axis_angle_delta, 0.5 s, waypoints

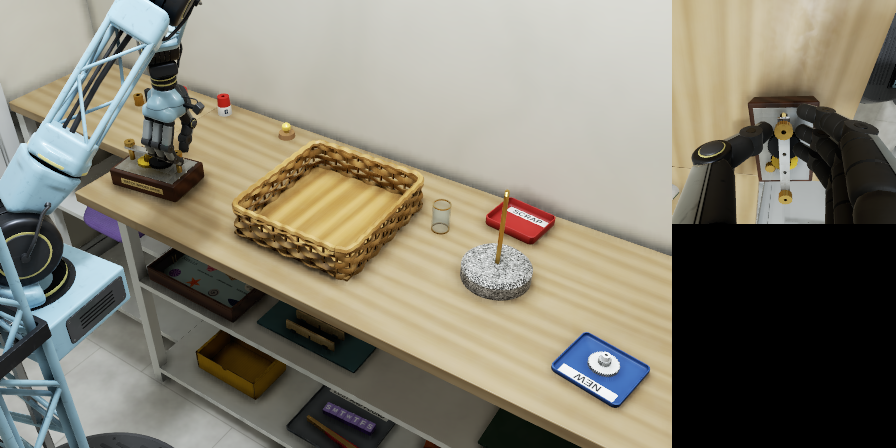R 645 157 916, 0 0 -100, -100 2 0, 30, tips 0 -27 176, 30 25 178, 0 26 178, -30 25 178. Base. Camera -546 -991 1887, 69 40 -60, 49 -87 -2

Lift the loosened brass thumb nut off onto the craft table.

position: 0.1 0.1 0.1; rotation: 0.00 0.00 -1.00 57.0; gripper: 3.0; thumb: 0.0 0.0 0.0; index: 0.0 0.0 0.0; middle: 0.0 0.0 0.0; ring: 0.0 0.0 0.0
